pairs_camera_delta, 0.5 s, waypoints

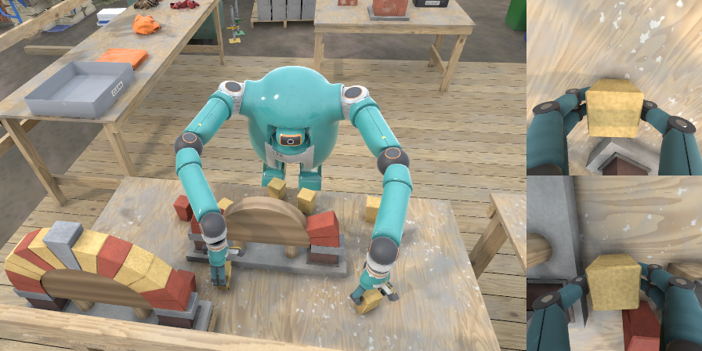R -131 311 1102, 4 74 67, -7 67 -74, 50, tips 0 -34 145, 12 34 146, -12 34 146. L 315 365 1024, 4 74 67, -91 30 -28, 51, tips 0 34 145, 12 -34 146, -12 -34 146. Base. Camera 1795, -4 -73 -68

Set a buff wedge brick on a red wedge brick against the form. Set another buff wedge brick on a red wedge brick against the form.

R: position x=-2 y=-32 z=-30 rotation rx=+0.2 ry=+0.0 rz=+0.0 grip=-14 thumb thumb_x=+0 thumb_y=+32 thumb_z=-11 index index_x=+0 index_y=-26 index_z=-6 middle middle_x=+0 middle_y=-26 middle_z=-6 | L: position x=-1 y=-33 z=-31 grip=-15 thumb thumb_x=+0 thumb_y=-31 thumb_z=-11 index index_x=+0 index_y=+25 index_z=-6 middle middle_x=+0 middle_y=+25 middle_z=-6 | base forward=+0 left=+0 turn_left=+0.0
